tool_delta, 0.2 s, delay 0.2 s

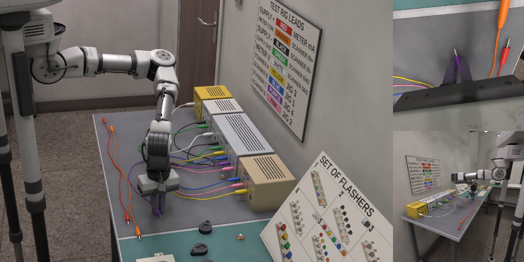R -69 934 1234, 0 100 0, -92 0 -40, 10. Base. Camera 946, 2 47 88, 100 -5 0

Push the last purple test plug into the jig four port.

R503492461500500493490 B500500500
